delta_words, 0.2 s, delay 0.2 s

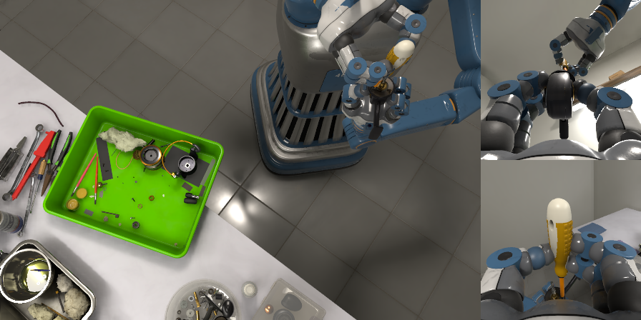R 199 433 277, 58 14 -80, -80 28 -53, 12, tips 0 -18 107, 15 17 109, -15 16 109. L 235 578 309, -17 -98 -8, -97 15 20, 23, tips 0 23 115, 15 -22 117, -15 -22 117. Camera 901, 0 95 31, 100 0 0

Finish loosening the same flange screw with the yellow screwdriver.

R right 2 down 1 near 1 tipaway 0 close 12t500509494i499490494m500493496 L up 1 close 15t500484491i491513493m510512494
